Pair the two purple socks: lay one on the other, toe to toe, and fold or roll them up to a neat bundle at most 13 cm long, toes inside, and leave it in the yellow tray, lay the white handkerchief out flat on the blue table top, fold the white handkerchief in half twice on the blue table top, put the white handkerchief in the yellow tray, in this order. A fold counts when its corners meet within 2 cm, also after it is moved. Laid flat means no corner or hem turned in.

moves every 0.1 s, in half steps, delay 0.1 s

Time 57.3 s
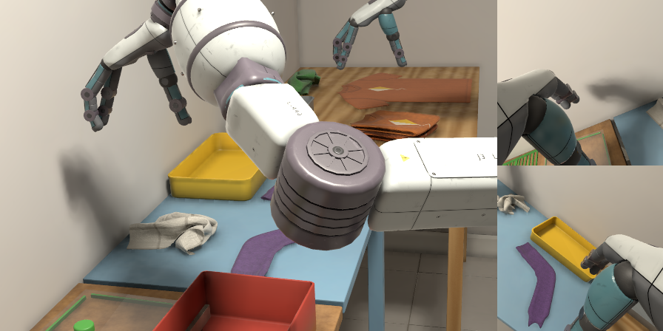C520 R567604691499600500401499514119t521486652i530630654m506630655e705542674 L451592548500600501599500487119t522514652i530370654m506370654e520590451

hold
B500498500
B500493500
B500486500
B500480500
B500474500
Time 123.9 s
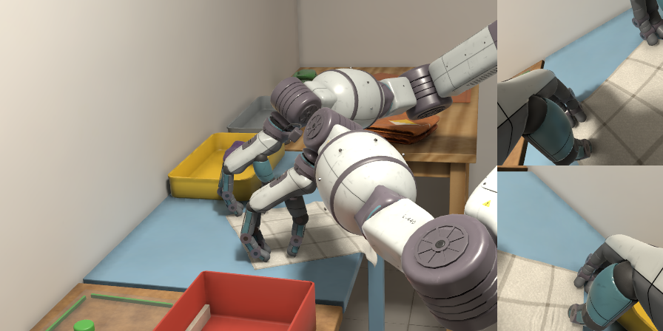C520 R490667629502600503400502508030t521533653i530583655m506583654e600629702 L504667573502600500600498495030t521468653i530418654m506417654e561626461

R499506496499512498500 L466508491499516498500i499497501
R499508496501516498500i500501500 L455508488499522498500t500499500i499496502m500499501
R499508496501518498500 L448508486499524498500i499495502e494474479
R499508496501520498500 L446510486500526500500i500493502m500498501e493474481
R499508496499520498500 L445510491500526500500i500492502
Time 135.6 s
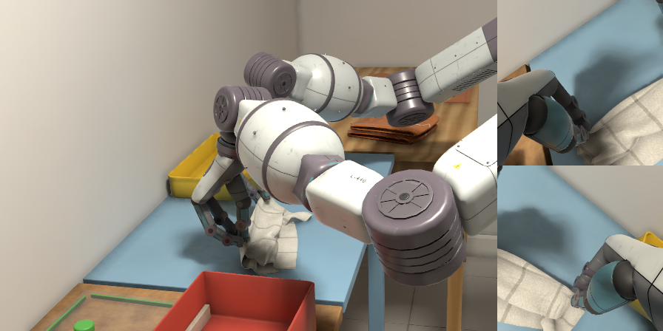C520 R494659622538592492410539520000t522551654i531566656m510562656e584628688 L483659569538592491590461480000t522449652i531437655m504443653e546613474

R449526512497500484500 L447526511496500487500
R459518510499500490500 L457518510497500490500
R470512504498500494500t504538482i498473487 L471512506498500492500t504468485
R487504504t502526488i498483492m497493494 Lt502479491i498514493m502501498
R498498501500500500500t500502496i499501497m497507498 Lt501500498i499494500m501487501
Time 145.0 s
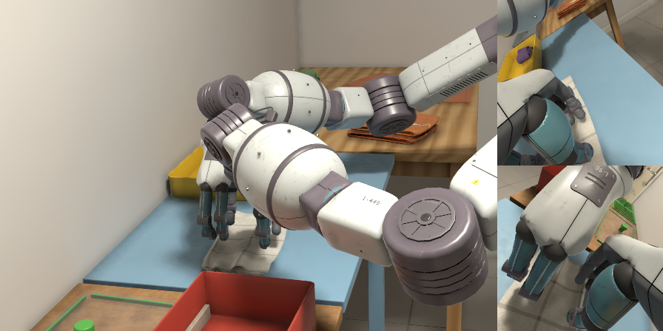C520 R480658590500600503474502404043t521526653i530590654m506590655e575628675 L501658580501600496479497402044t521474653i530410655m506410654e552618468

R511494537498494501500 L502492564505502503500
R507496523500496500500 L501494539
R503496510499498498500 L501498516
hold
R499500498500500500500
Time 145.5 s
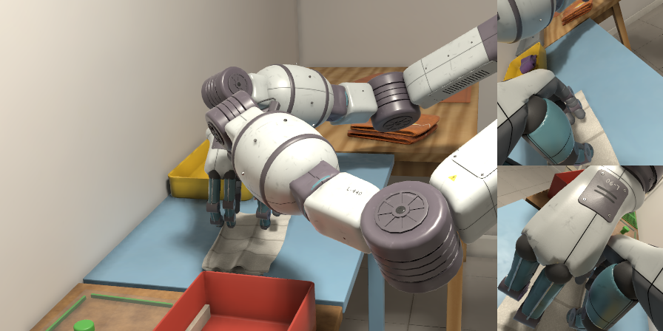C520 R482656597500600501478501403043t521526653i530590654m506590655e577628679 L501657592500600498478499403044t521474653i530410655m506410654e549620475

hold
L506508492504500499500
L515524479508498498500
L521536471510498499500
R499500498 L519538474510498499500e533520461
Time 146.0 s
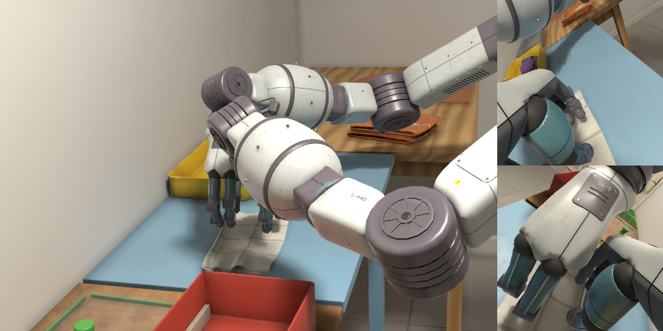C520 R482656597500600501477501403043t521526653i530590654m506590655e577628679 L503660589501600502479502402044t521474653i530410655m506410654e554623470

L511532482508498498500
L504524491
L498516494
L496506493
L497502488
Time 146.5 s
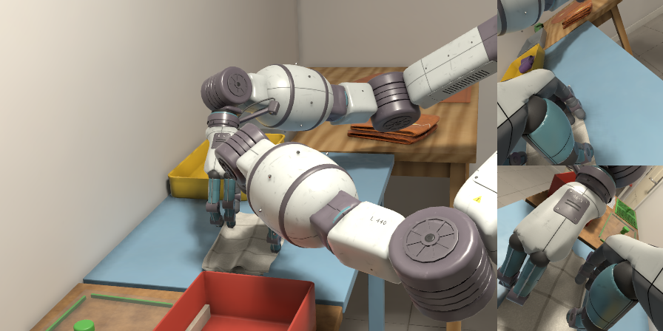C520 R482656597500600501477501403043t521526653i530590654m506590655e577628679 L505667586502600507479507402043t521474653i530410655m506410654e557625466

L496500487
L496492493498500501500
L496478501496502501500t501501501
L496464507492502502500t500501500
L495456512490502501500
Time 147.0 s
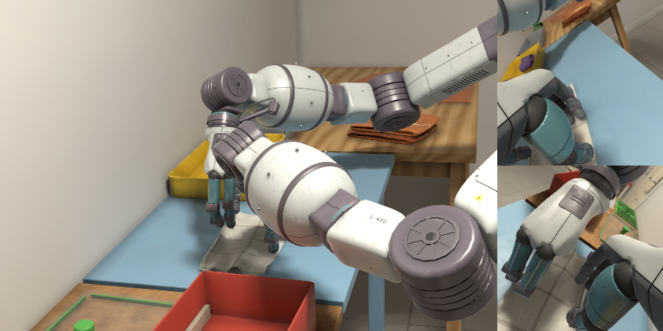C520 R482656597500600501477501403043t521526653i530590654m506590655e577628679 L504662584501600503479504402044t521474653i530410655m506410654e555623466

L495462512490502501500
hold
hold
hold
hold
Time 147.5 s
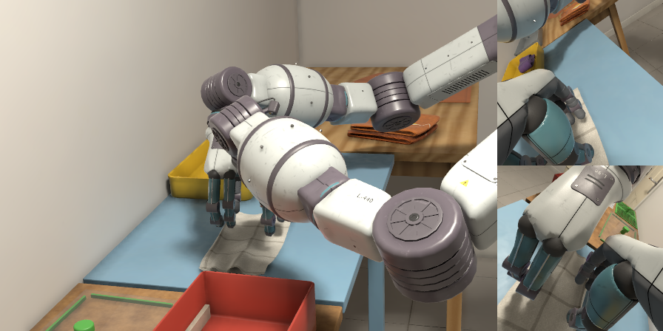C520 R482656597500600501477501403043t521526653i530590654m506590655e577628679 L503657585500600499478499403045t521475653i530410655m506410654e552620469

R499502490500502500500 L497502482
R500506477502502499500 L493504460498500501500
R502508464502504499500 L490506436496502499500
R502508456502506499500 L486508421495502497500e516482454
R501510452504506499500 L483510413495500497500
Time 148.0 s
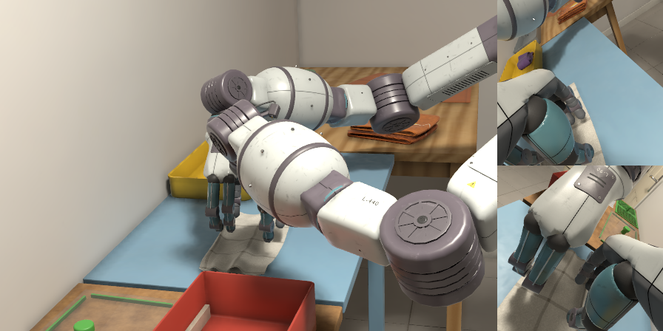C520 R482657591500600501475502403043t521526653i530590654m506590655e575629675 L502659575501600497477497403045t521475653i530410655m506410654e555618461

R502510449504506499500 L482510409495502497500
R500510450504506499500 L485512411495502497500
R501510452502504499500 L484510417495500497500
R502508462502504501500 L489508434495500497500
R500506473 L492506452
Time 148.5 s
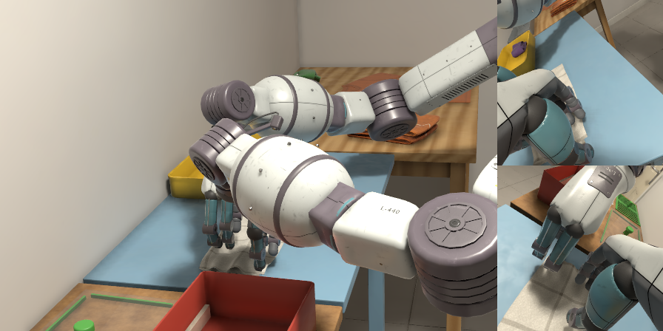C520 R482660578502600505470505405043t521526653i530590654m506590655e572630667 L497661551503600493476494403045t521475653i530410655m506410654e561615450

R501502487500502500500 L495504474498500499500
hold
hold
hold
hold
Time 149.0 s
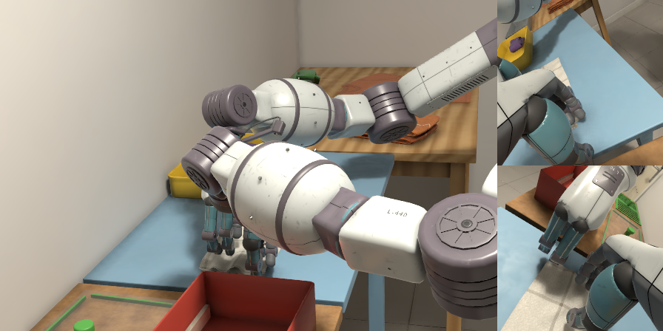C520 R482661576502600505469505405043t521526653i530590654m506590655e572630666 L497662547504600492476493403045t521475653i530410655m506410654e562614449

hold
R503510497 L499510498
R508520493 L498522499499502498500e499500502
R507526494 L498526499
R504522499 L498520499
R502518499 L499516498
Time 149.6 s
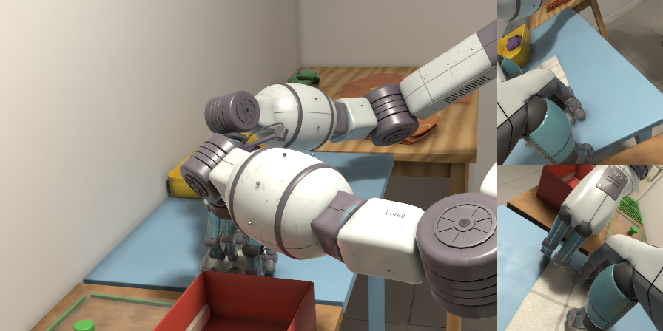C520 R483665575502600505469505405043t521526653i530590654m506590655e573633666 L496666547504600492475493403045t521475653i530410655m506410654e562615450

R500512500 L500510500
R494508500500502500500 L501510498m500499501
R489504499500504500500 L499510498
R485504498500508500500m500501500 Li500499500m500498502
R483504499500510500500
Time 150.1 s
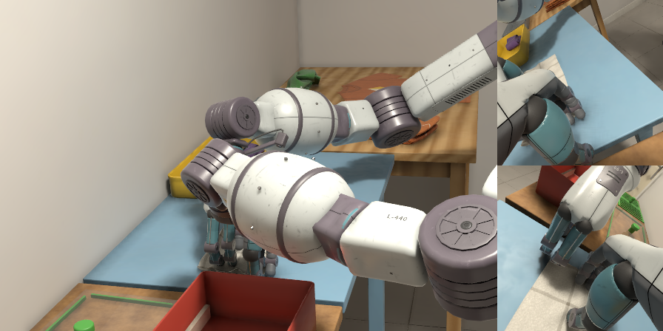C520 R482667575502600505467505406043t521526653i530589654m506590654e573633665 L496667547504600492475494403044t521475653i530411654m506411653e562615450

R486504496502510499500 Lm500497502
R491504492502510499500i500502501 Li499499500
R496504493500508500500 Lm499496502
Lm499496503
hold
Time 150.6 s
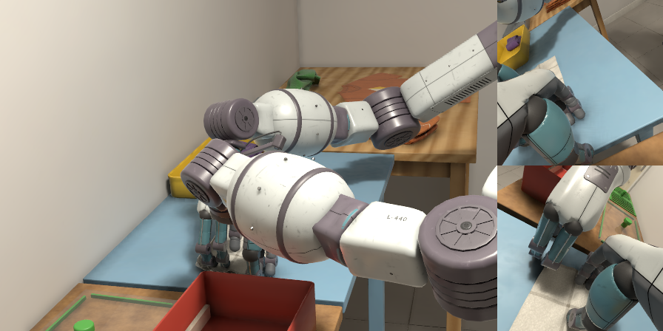C520 R480667574502600504459505409043t521526653i530589655m506590654e573634664 L496667547504600493475494403044t521475653i529410654m506411653e562615449

Lm500495503
R498502501i499503500 L499508496i501500500
R498494501e495490506 L499500498m500494503
R498484501i499503500 L499490502
R498474509501498502500i500501500 L499478519m500495502
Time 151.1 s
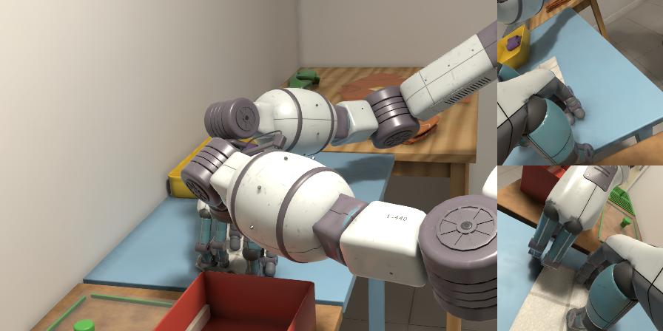C520 R480665574502600504459505409045t521526653i529592655m506590654e572632665 L496666547504600492475493403046t521475653i530410654m506407656e562615449

R500472521500496500500i501499500 L503472541500500500500m500499499
R500474535498494501500 L506474565502500501500m500503498
R499482546498492501500 L506480586505502503500
R498488552496490501500i500499500 L505486596505502503500m500503499
R498488552496490501500 L506488600505502503500e469508557
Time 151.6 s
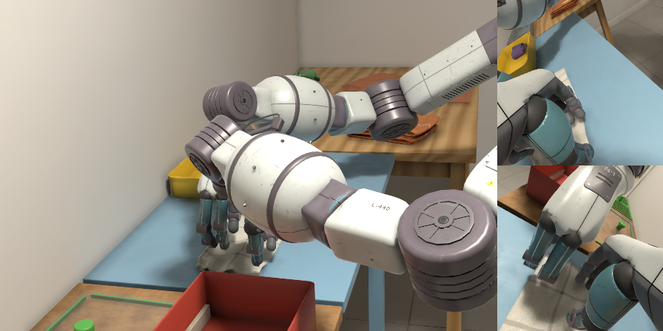C520 R480659583501600503465503406044t521526653i530591655m506590654e574630671 L497660565503600495474496403045t521475653i530410654m506409655e556617460

R498490551498492499500 L506490600506502505500e469506559
R499488546498492499500 L506488594506502505500e473508558
R499492540498492501500 L505490576505502503500
R500494529498494501500 L503494555
R500496515 L502498529502500501500
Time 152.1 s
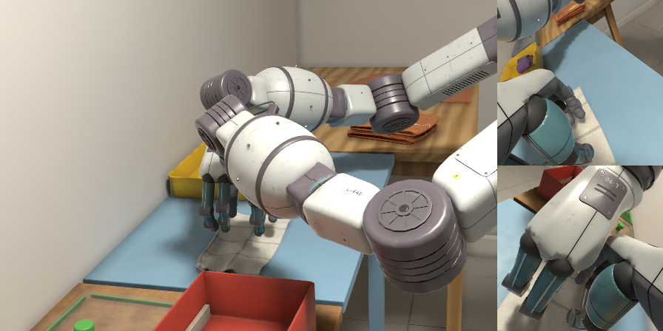C520 R480656595500600500472500404044t521526653i530590655m506590654e576628677 L499657588500600498473498404045t521475653i530410654m506410655e549618474

L502500508
hold
hold
L500500500
hold
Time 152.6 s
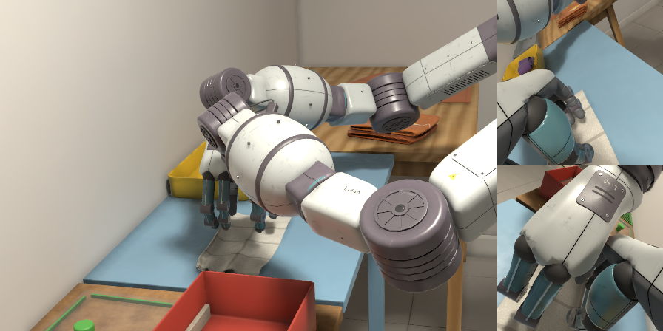C520 R480656595500600500472501404044t521526653i530590655m506590654e576628677 L499657589500600499473499404045t521475653i530410654m506410655e549618475

R501500502
R501500502
R501502502
hold
hold
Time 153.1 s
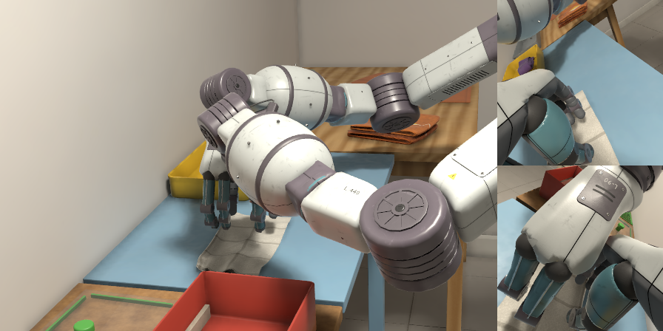C520 R480656596500600500472501404044t521526653i530590655m506590654e576628678 L499657589500600499473499404045t521475653i530410654m506410655e549619475

hold
R500510500t500498500i500502500m500502500 L499510498t500502500i500498500m500498500
R499528498500498500500 L499528496
R499542496500496500500 L499542496500498500500
R499544496 L499544496500496500500
R499536498500498500500 L499536496
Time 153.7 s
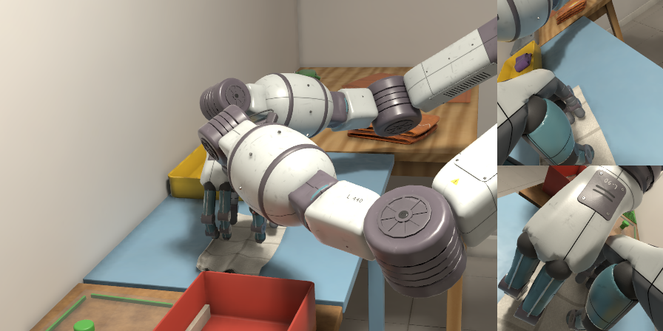C520 R480665595500600500474501403048t521524653i530592655m506592654e577630676 L498666588500600499475499403048t521476653i530408654m506408655e551622474

R502522499 L501522498
R500512500 L500510500
R501510502 L500510500
R501510502
hold
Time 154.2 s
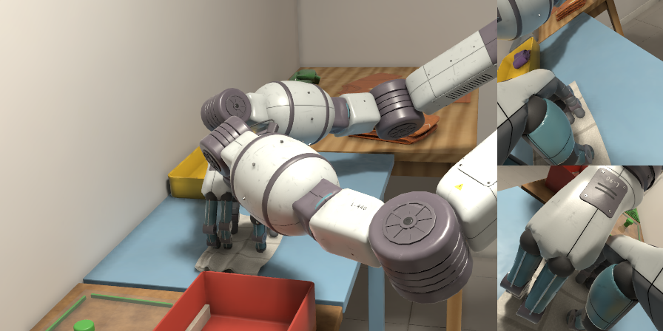C520 R480667595500600500475500403048t521524653i530592655m506592654e578632676 L499667588500600500475500403048t521477653i530408654m506409654e552623474

hold
Li499499501m500499501
hold
R498510501500500500500 L499510498500500500500m500498501
R498510501498500501500t500503500i500498500m500499500 L498510499502500499500t501498500i500501500m500501500
R499512498t500506500i500495500m500495500 L497510497t500495500i500505500m500505500
R501512496 L494510495i500506500
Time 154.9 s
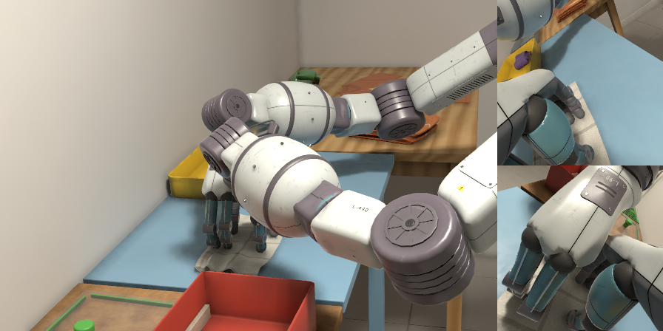C520 R480667595499600499475499403046t521524653i530590655m506591654e578632676 L499667588500600501475501403046t521476653i529410655m506410654e552624474

R498512494i500495500m500495500 L494510495i500506500m500505500
R498510492t501506500i500495500m500495500 L496510493t500496500i500506500m500505500
R498510492t501506500i500495500 L495510491t500496500i500506500m500505500
R498512492t501506500i500495500m500495500 L495510491i500506500m500505500
R498512492t501507499i500495500m500495500 L498512492t500497501i500507500m500505500
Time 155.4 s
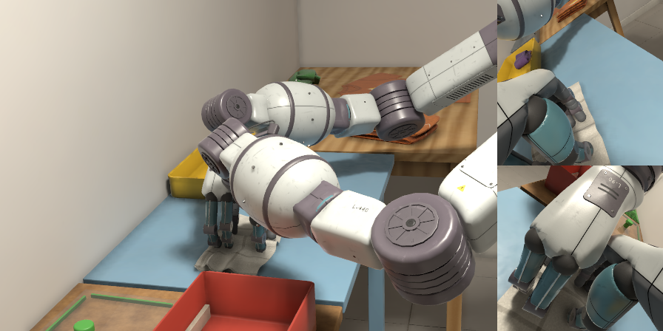C520 R480667594499600500475499403037t521527654i530583655m506584654e578632675 L498667587500600501475501403033t522470653i529418655m506417655e552623473

R498512492t501508499i500495500 L498512492t500497501i500507500m500505500
R495510491t501508499i500495500m500495500 L495512491t500496500i500507499m500505500
R496510493i500495500m500495500 L495512491t500495500i500507500m500505500
R498510492t500505500i500495500m500495500 L498512492t500496500i500506500m500505500
R498512494t500505500i500495500m500495500 L498510492t500497500i500505500m500505500
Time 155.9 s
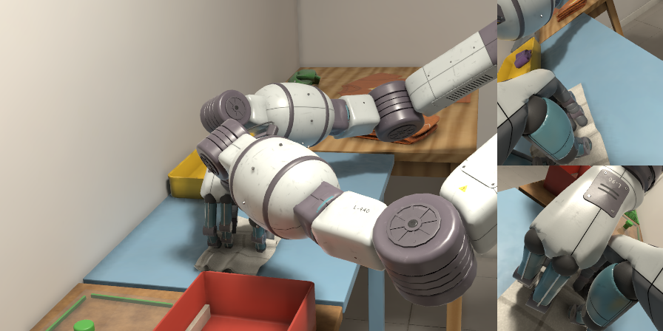C520 R479667592499600499475499403023t521533653i530575655m506576654e577632674 L498667585500600501475501403017t522463653i529427655m506425655e553623472

R496512495t500506500i500495500m500495500 L498512492t500496500i500507499m500505500
R496512493t500507500i500495500m500495500 L496512493t500496501i500507500m500505500
R498512492t500508499i500495500m500495500 L495512491m500505500
R498512492t500509499i500495500m500495500 L495512491t500495500i500506499m500506500
R497512490t500509499i500494500m500495500 L496512493t500494500i500502499m500506500
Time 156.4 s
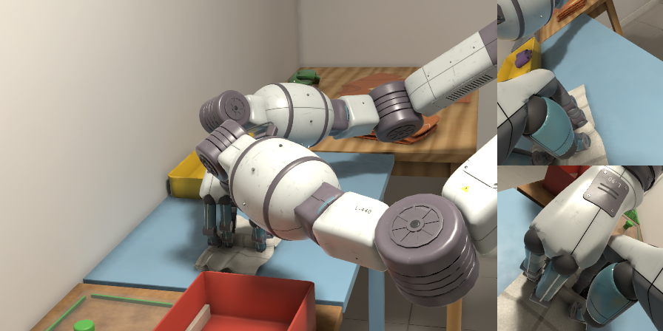C520 R479667591499600500475499403012t521536654i530568655m506569654e576632673 L497667583500600501475501403003t522457653i529434656m506432655e553623471

R498510492i500494500m500495500 L496512493t500495500m500506500
Rt500508499i500495499m500495500 Lt500498499i500504499m500502499
R497512497t501505499i500496499m500499500 Lt501486495i500514495m501506497
Rt502519495i500488496m500495498 Lt503472489i499523491m501510494
Rt503531489i499482492m501492495 Lt504463483i498528487m501514493
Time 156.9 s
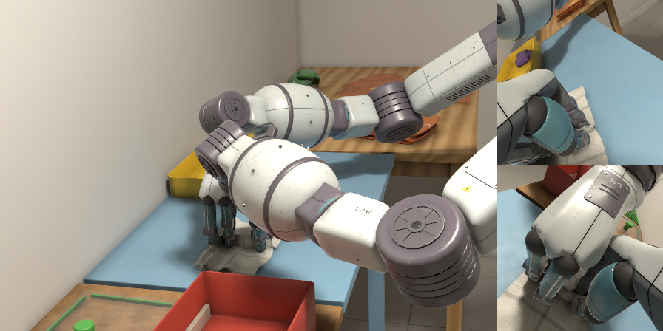C520 R479667590499600499475499403000t522541654i530561654m506563654e576632672 L497667583500600501475501403000t522455653i530436655m506436655e553623471

Rt504540483i498476488m501489493
Rm501490494
Rm500493497
Lt505463483
Rm501493497
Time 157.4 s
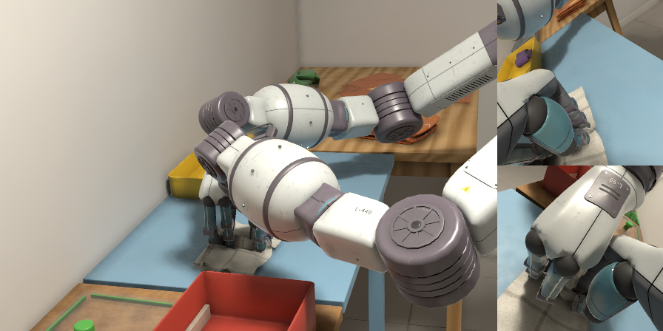C520 R479667589499600499474499403000t522544653i530562655m506557651e576632672 L497667583500600501475501403000t521454653i530437655m504438654e553623471

Rt504538484
hold
hold
hold
Rt504538483m500492496
L499510496
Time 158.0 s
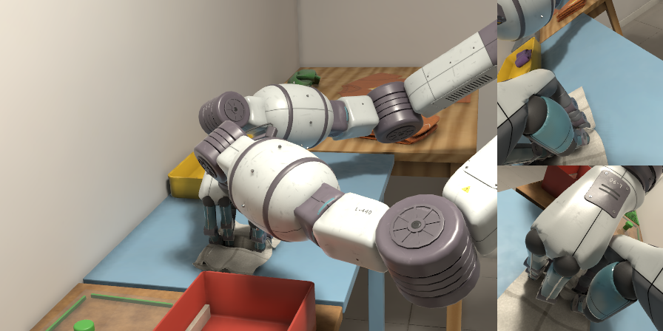C520 R479667589499600499474499403000t522545653i530562655m506557652e576632672 L497667583500600501475501403000t521454653i530437655m504438654e553623471

R500502500 L499504496
R498492499 L499494496
R497476497 L498476494
R498458494 L498458492
R498444492 L499442490
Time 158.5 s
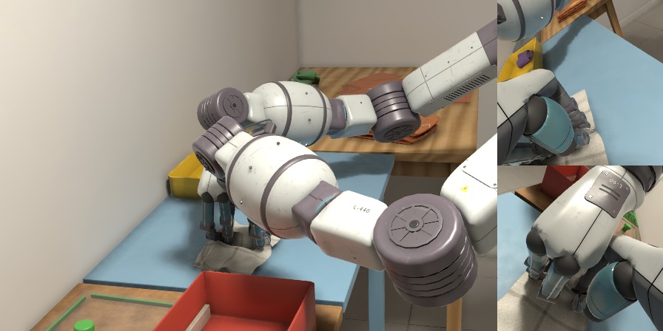C520 R478662589499600499475499403000t522545653i530562655m505556652e575631672 L496662582500600501475501403000t521454653i531437655m504439654e552621470

R496436487 L498434486
R495428483 L495430483
R494426481 L494428481e488464487
R495428483 L495426483e488462487
R496432485 L496432485
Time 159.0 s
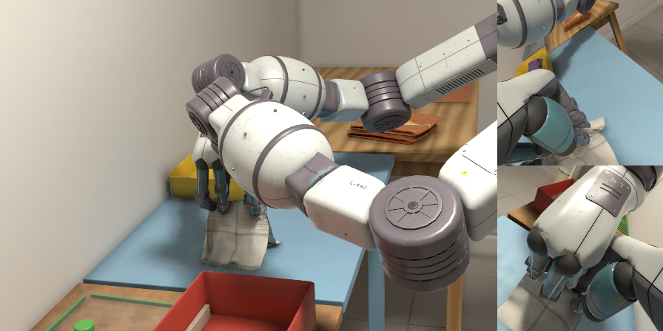C520 R477641584499600499475499403000t522545653i530562655m505556652e569623670 L495640577500600501475501403000t521454653i531437655m504439654e550612467

R497446488 L498446486
R497460490 L497462488
R498480494 L498480494
hold
R498502501
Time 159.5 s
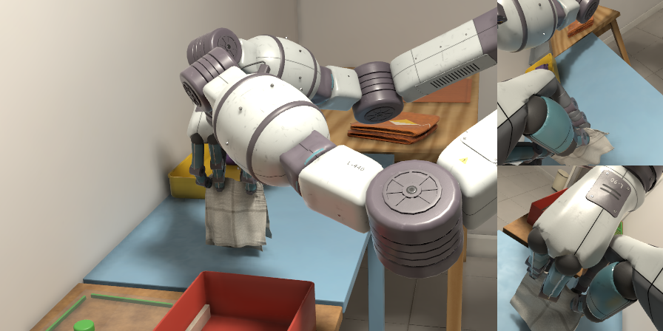C520 R477634582500600499475499403000t522545653i530562655m505556652e565619669 L495633575500600501475501403000t521454653i531437655m504439654e548609466

hold
L500500500
hold
hold
hold
